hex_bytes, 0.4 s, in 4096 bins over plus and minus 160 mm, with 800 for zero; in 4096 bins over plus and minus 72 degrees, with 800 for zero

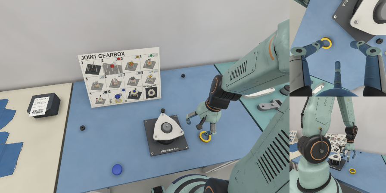R 251 582 282, -1 100 0, -35 0 94, 77, tips 0 -49 147, 39 23 147, -39 22 147. Base. Camera 700, 0 80 60, 100 0 0

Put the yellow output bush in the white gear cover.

62F65AA1E7FA7FC80087A80082C7F97BD7D87ED8447DB7ED800800800
